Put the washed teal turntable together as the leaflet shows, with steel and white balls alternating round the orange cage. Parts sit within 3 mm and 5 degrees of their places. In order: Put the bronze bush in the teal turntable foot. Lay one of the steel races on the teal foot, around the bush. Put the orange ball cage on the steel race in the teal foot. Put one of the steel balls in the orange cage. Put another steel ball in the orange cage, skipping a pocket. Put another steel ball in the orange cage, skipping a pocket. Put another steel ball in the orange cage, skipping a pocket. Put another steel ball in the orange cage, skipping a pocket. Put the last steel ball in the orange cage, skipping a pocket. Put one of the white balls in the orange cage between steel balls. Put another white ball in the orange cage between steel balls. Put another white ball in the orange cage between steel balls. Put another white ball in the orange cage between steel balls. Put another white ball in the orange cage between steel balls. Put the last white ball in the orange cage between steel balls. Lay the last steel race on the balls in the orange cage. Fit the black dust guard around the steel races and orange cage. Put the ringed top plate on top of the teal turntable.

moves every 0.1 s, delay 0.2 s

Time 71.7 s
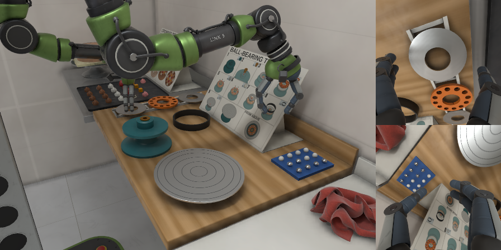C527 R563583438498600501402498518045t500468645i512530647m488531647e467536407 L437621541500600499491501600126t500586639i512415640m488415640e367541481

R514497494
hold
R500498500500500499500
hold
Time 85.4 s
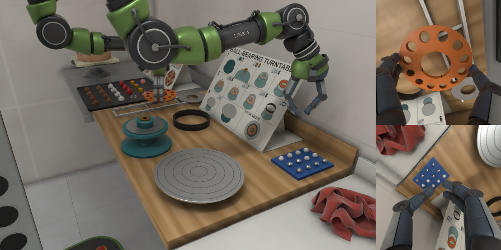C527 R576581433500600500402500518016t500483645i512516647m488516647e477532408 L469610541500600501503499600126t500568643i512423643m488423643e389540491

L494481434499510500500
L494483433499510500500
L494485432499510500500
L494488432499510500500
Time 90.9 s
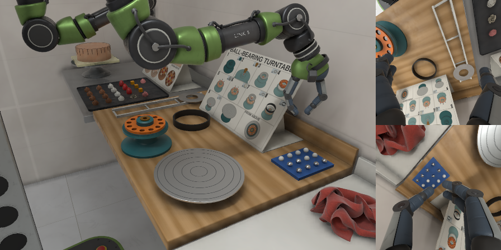C527 R576581433500600500402500518016t500483645i512516647m488516647e477532408 L460571536500600498501502600126t500589637i512412638m488412637e382541488

L497476555501489500500
L497481543501490500500
L497487529501492500500
L498493515
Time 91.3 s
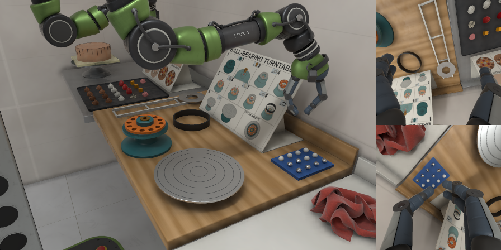C527 R576581433500600500402500518016t500483645i512516647m488516647e477532408 L460563557500600499488501599126t500589637i512412638m488412637e392539496

hold
hold
hold
hold
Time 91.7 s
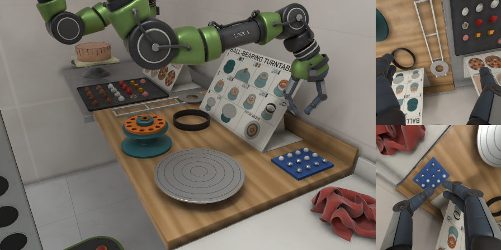C527 R576581433500600500402500518016t500483645i512516647m488516647e477532408 L459560562500600499483501598126t500589637i512412638m488412637e396537500

hold
R499502500e501503501 L499503500e502503501
R499508500e501509501 L499508500e502509501
R499516500e501516501 L499516500e502516501
R499523500e501522500 L499522500e501522500
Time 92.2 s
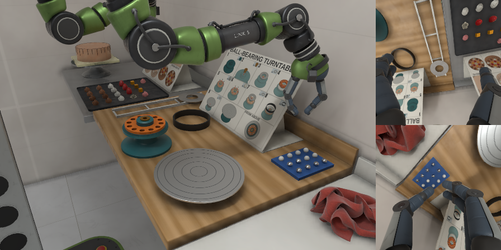C527 R576581433500600500402500518016t500483645i512516647m488516647e477532408 L459560562500600499483501598126t500589637i512412638m488412637e396538500

R499529500e501525500 L499529499e500525500
R499531499e500526500 L499531499e499526499
R499529499e500525500 L499529499e500526500
R499526499e501525500 L499526500e501525500
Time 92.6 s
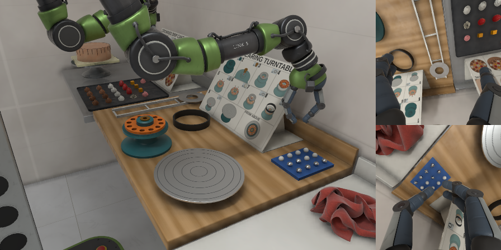C527 R576589433500600500402500518016t500483645i512516647m488516647e477539408 L459568562500600499483501598126t500589637i512412638m488412637e396544500

R499524500e501525501 L499525500e501525501
R499524500e501525501 L499525500e501525501
R499524500e501525501 L499525500e501525501
R499524500e501525500 L499524500e501525501
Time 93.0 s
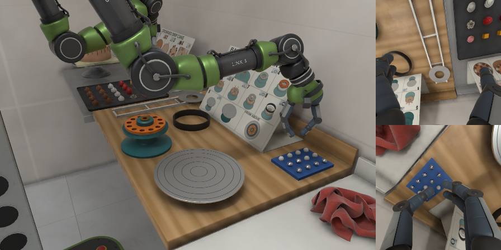C527 R576599433500600500402500518016t500483645i512516647m488516647e477548408 L459578562500600499483501598126t500589637i512412638m488412637e396554500

R499524500e501525500 L499524500e501525501
R499524500e501525500 L499524499e501525501
R499523499e501525500 L499524499e501525501
R499524499e501525500 L499525499e501525501
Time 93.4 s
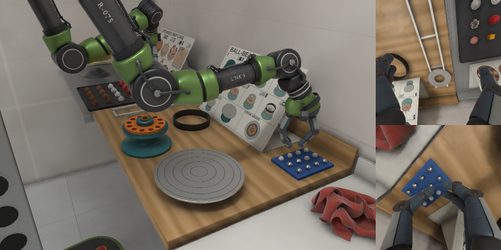C527 R576608433500600500402500518016t500483645i512516647m488516647e477557408 L459587562500600499483501599126t500589637i512412638m488412637e396563500

R499523499e501525500 L498523500e502525501
R499519500e501525501 L499518500e503525502
R499511500e501518501 L499511500e503517502
hold
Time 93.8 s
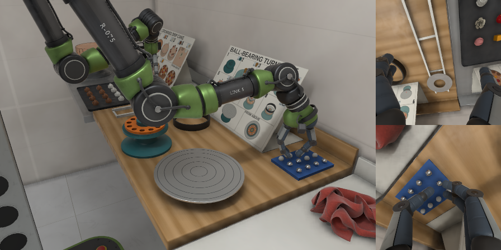C527 R576617433500600500402500518016t500483645i512516647m488516647e477566408 L459596562500600499483501599126t500589637i512412638m488412637e396572500

hold
hold
hold
hold
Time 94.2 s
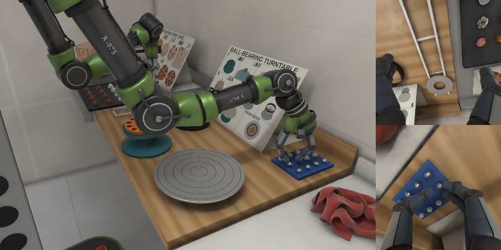C527 R576620433500600500402500518016t500483645i512516647m488516647e477571408 L459599562500600499483501599126t500589637i512412638m488412637e396576500

hold
R499505501
R499510501
R499514501
R499514500
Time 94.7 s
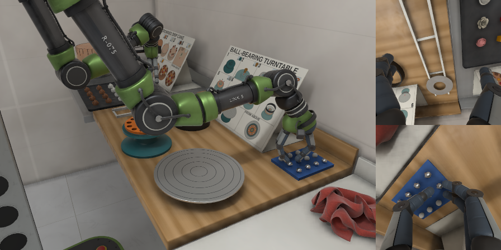C527 R576620433500600500402500518016t500483645i512516647m488516647e477570408 L459599562500600499483501599126t500589637i512412638m488412637e396576500

R499509500
hold
hold
Rt500504500i500496500m500496500
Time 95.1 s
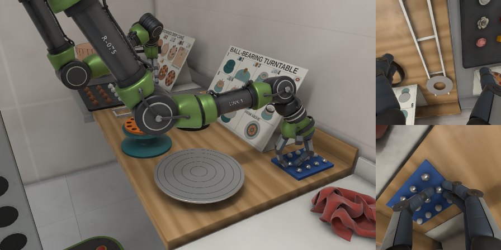C527 R576625434500600500402500518015t500483645i512516647m488516647e477570408 L459599562500600499483501599126t500589637i512412638m488412637e396576500

Ri500495500m500495500
Rt500504500i500495500m500495500
R499501499t500504500i500495500m500495500
Rt500499500i500499500m500495500
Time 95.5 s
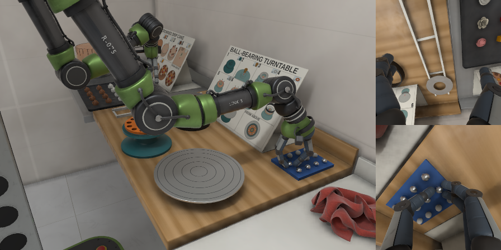C527 R576625434500600500402500518011t500486645i512513647m488513647e477570408 L459599562500600499483501599126t500589637i512412638m488412637e396576500

Rt500501500i500499500m500499500
Rt500504498i500496498m500497498
Rt500508497i500494498m500496498
R499500499t500509496i500493497m500494497
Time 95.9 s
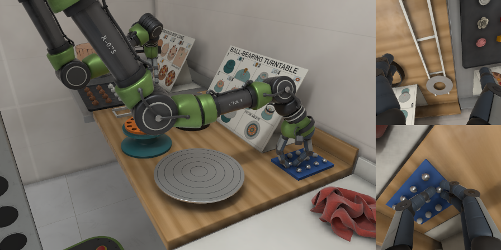C527 R576625434500600500402500518008t500486646i512511647m488510647e477570408 L459599562500600499483501598126t500589637i512412638m488412637e396576500

R499493499t500508497
R497485500500499500500
R490479503500497500500
R478478508500494500500
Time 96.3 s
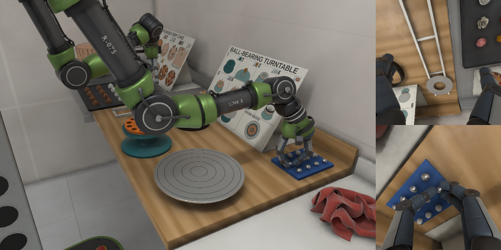C527 R576625434500600500402500518005t500488645i512510646m488509646e477571408 L459599562500600499483501598126t500589637i512412638m488412637e396576500

R463478515500491500500
R451478520500489500500
R443480524500489500500
R440482525500490500500
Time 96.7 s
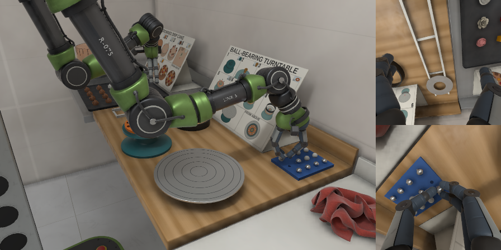C527 R570618436500600500401500512004t500488645i512510646m488509646e472573407 L459599562500600499483501599126t500589637i512412638m488412637e396576500

R438484525500490500500
R438485525500490501500
R438486526500490501500
R439486526500490501500
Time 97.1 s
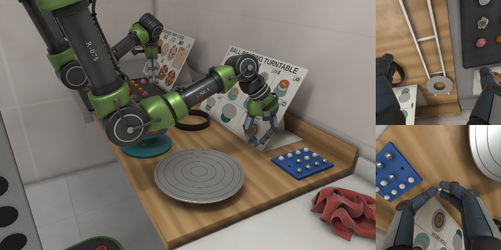C527 R549611445501600500400501499004t500488645i512511646m488509646e457577405 L459599562500600499483501598126t500589637i512412638m488412637e396576500

R438486526500490501500
R438487525501490501500
R438488525501490501500
R438489525501490501500
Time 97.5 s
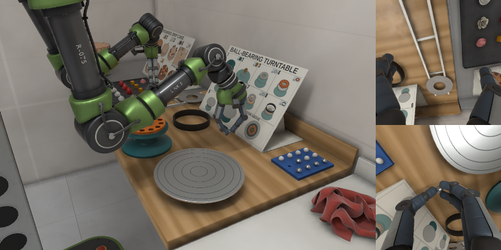C527 R528606454501600500401501487004t500488645i512511646m488509646e446579401 L459599562500600499483501598126t500589637i512412638m488412637e396576500

R438489526500490501500
R437490526500490501500
R438491526500489501500
R438493526500489501500
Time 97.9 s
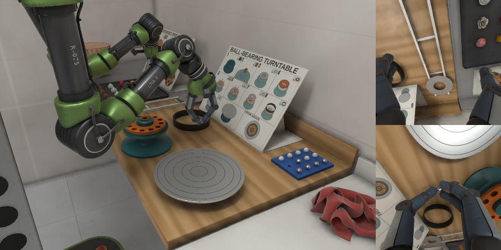C527 R506602463501600500403501475004t500488645i512511646m488509646e439580396 L459599562500600499483501599126t500589637i512412638m488412637e396576500

R442495524500489501500
R448499522500490501500
R462504515501491501500
R477509509501494501500
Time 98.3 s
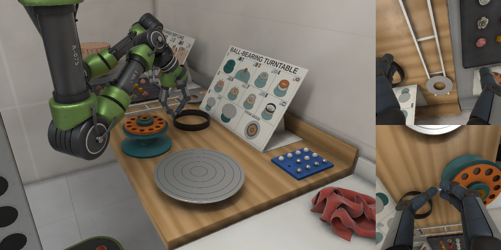C527 R485599472501600500407501462004t500488645i512511646m488509646e437580393 L459599562500600499483501599126t500589637i512412638m488412637e396576500

R490508504
R496504501
hold
hold
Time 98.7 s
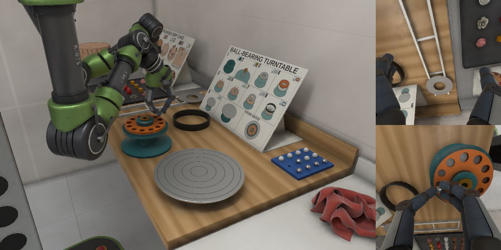C527 R475601476500600500411500455004t500488645i512511646m488509646e437580391 L459599562500600499483501599126t500589637i512412638m488412637e396576500

hold
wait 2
R500504500
R500508500
R500511499
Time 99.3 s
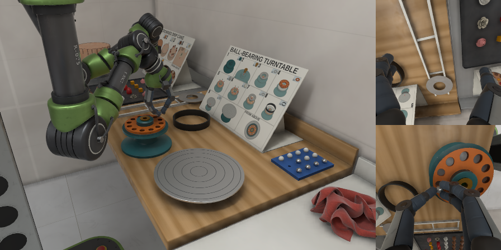C527 R474602476500600501411500454004t500488645i512511646m488509646e437580391 L459599562500600499483501598126t500589637i512412638m488412637e396576500

R500510499
R500506499
R499503499
hold
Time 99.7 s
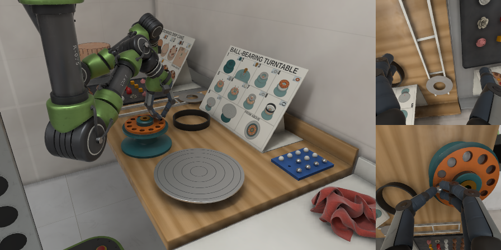C527 R475605476500600500411500454004t500488645i512511646m488509646e437580390 L459599562500600499483501599126t500589637i512412638m488412637e396576500

R499500499
hold
Rt500505498i500494498m500497499 Lt500497502i500503502m500502502
Rt500502499i500498499m500499499 Lt500496502i500502501m500500501
Rt500499500i500501500m500501500 Lt500490505i500506503m500505502
Rt500498500i500502500m500502500 Lt500498501i500501500m500501500
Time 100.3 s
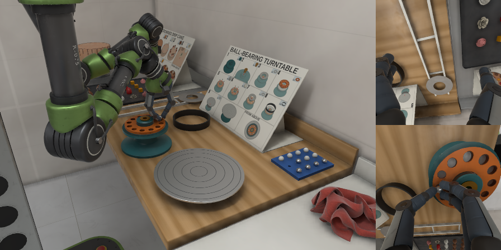C527 R475606476500600501411500454005t500488645i512511646m488509646e437580390 L459599562500600499483501599126t500588637i512413639m488413638e396576500

Rt500497500i500503500m500503500 Lt500494503i500504502m500505502
Rt500497500i500503500m500503500 Lt500490505i500508504m500508504
Ri500504500m500505500 Lt500487506i500509505m500510505
Rt500498500 Lt500507497i500496499m500497500
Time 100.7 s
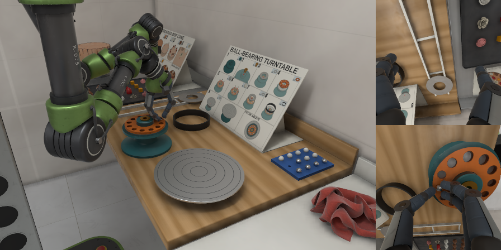C527 R475606476500600501411500454010t500486645i512513646m488512646e437580390 L459599562500600499483501599126t500581641i512417640m488417640e396576500

Rt500498501 Li500493497m500493498
Ri500502500 Lm500493497
hold
Rm500501501
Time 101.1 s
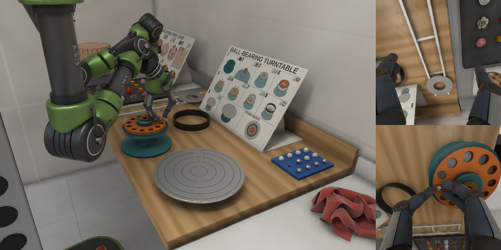C527 R475606476500600501411500454015t500483645i512515646m488516646e437580390 L459599562500600499483501599126t500584640i512417641m488416641e396576500

R499498499i500502501
R499492499
R501485498
R508483495500503500500
R518486491500507500500i500500499
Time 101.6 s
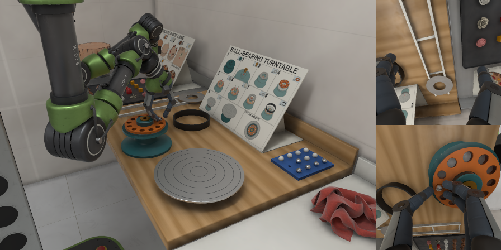C527 R475605476500600500411500454017t500482646i512517647m488516647e437580390 L459599562500600499483501599126t500586639i512415640m488415640e396576500

R534492483500511500500
R547496477500514500500
R555500472500515500500
R558503471499515499500i500500501
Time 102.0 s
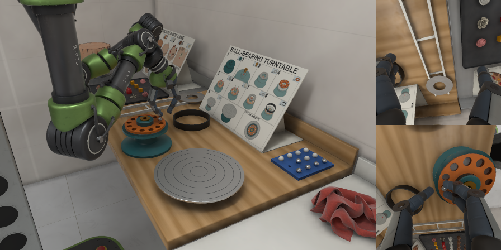C527 R480600473500600501408500461017t500482646i512517646m488516647e437580392 L459599562500600499483501599126t500586639i512415640m488415640e396576500

R559505470499514499500
R559506470499513499500
R559506470500513499500
R559507470500513499500
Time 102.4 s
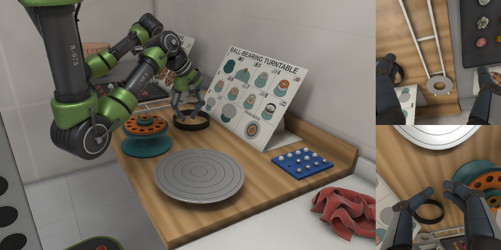C527 R500601464499600500403499478018t500482646i512517647m488516647e438580395 L459599562500600499483501599126t500586639i512415640m488415640e396576500

R559507471500513499500
R559508471500513499500
R559509470499513499500
R559509470499513499500
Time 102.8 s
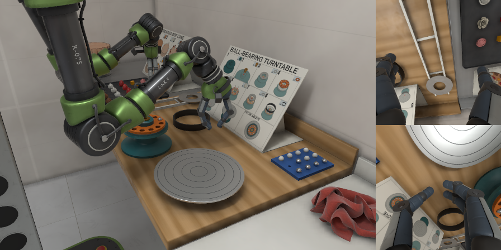C527 R521603453499600501400499493017t500482646i512517647m488516647e443580399 L459599562500600499483501598126t500586639i512415640m488415640e396576500

R559509471500513499500
R559510471500513499500
R559511471500514499500
R559512471499514499500
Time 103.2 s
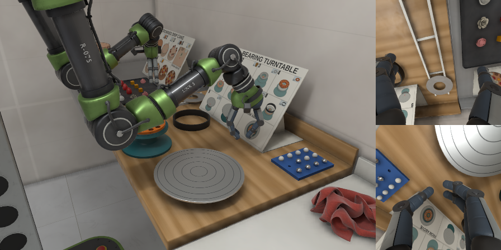C527 R542607443499600500400499509017t500482646i512517647m488516647e454578404 L459599562500600499483501599126t500586639i512415640m488415640e396576500

R558513472499514499500
R557514472500514499500
R550515475500514499500
R541516480500513499500
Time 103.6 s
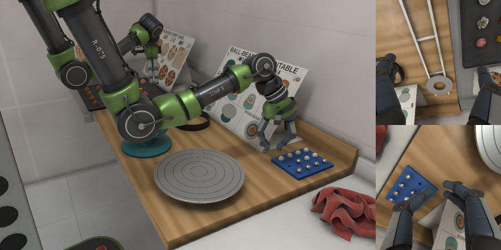C527 R563611433499600500403499526017t500482646i512517647m488516647e468574407 L459599562500600499483501599126t500586639i512415640m488415640e396576500

R526516488500509499500
R512515494500505499500
R503510498
R499504500499501499500
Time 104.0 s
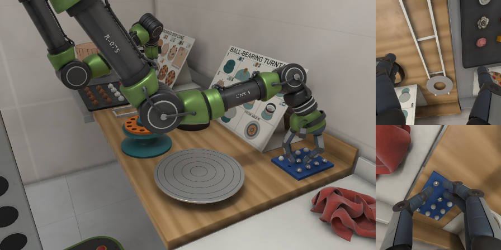C527 R579617426499600501409499541017t500482646i512517647m488516647e481569407 L459599562500600499483501599126t500586639i512415640m488415640e396576500

hold
hold
hold
hold
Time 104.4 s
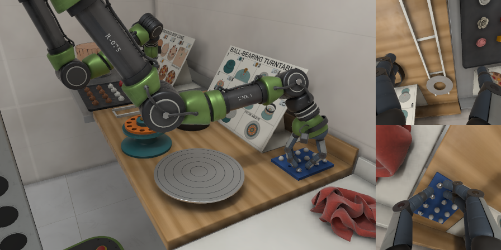C527 R580620425500600500409500542017t500482646i512517647m488516647e481568408 L459599562500600499483501599126t500586639i512415640m488415640e396576500

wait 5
R499504501
R499510501
R499514501
R499513500
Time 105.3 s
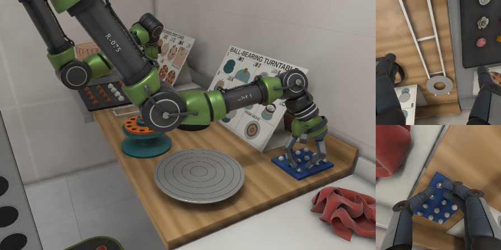C527 R580621425500600500409500542017t500482646i512517647m488516647e481568408 L459599562500600499483501599126t500586639i512415640m488415640e396576500

R499509500
hold
hold
hold
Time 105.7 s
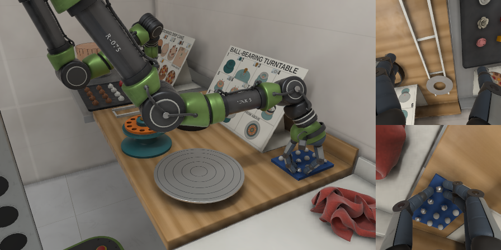C527 R580625426500600500409500542017t500482646i512517647m488516647e481568408 L459599562500600499483501599126t500586639i512415640m488415640e396576500

Rt500505500i500494500m500494500
hold
Rt500506500i500494500m500494500
Rt500505500i500494500m500494500
Rt500501500i500499500m500494500
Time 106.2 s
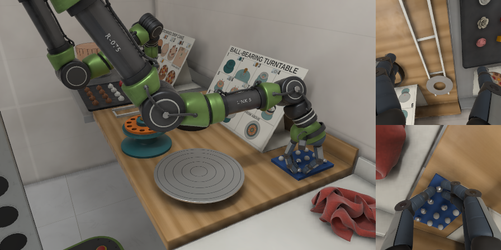C527 R580625426500600500409500542009t500486646i512513647m488512647e481568408 L459599562500600499483501599126t500586639i512415640m488415640e396576500

Rt500502499i500497499m500498499
Rt500506498i500495498m500497498
Rt500509496i500493497m500495497
R499496499t500510495i500492496m500494497
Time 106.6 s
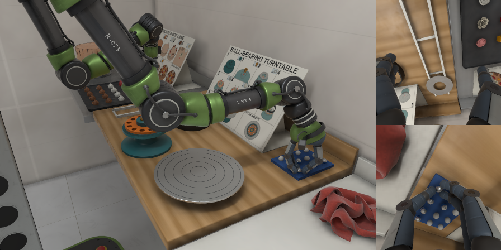C527 R580625426500600500409500542006t500487646i512512647m488509647e481568408 L459599562500600499483501598126t500586639i512415640m488415640e396576500

R499489500t500510496
R494482502500499500500i500491497
R487479506500496500500t500508497m500496499
R474480512500494500500i500496499m500497499
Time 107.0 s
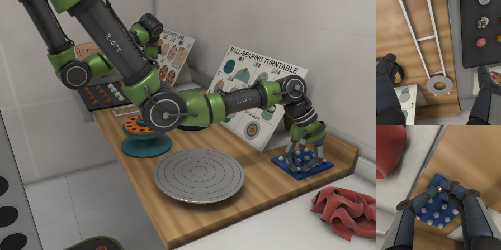C527 R580623426500600500409500542001t500490644i512511647m488507645e481568408 L459599562500600499483501599126t500586639i512415640m488415640e396576500

R461481518501492500500t500503499i500497499m500497499
R459485519500493500500t500499503i500499502m500499502
R472491513500495500500
Rt500497502i500502501m500501501
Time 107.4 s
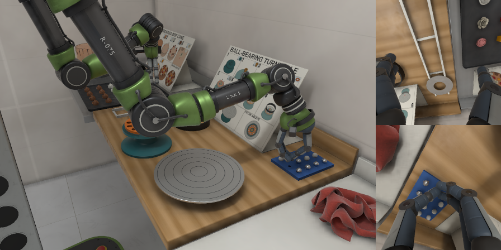C527 R571616430500600500407500536000t500495643i512505645m488505645e475571407 L459599562500600499483501598126t500586639i512415640m488415640e396576500

Rt500504498i500496498m500496498
Rt500507497i500494498m500494498
R501499498t500508497i500493498m500494498
R505498496500502500500t500501499i500500499m500500499
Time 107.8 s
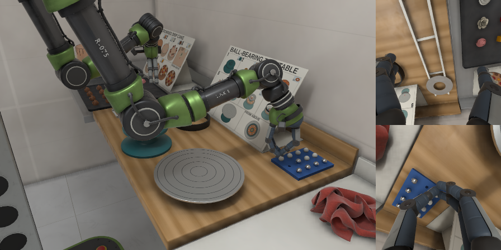C527 R566615433500600500406500533000t500494645i512504646m488504646e470573407 L459599562500600499483501599126t500586639i512415640m488415640e396576500

R512498493500503500500t500492500i500508500m500508500
R523498488500505500500t500488500i500512500m500512500
R530500484500506500500t500489501i500511501m500511501
R531503483500506500500
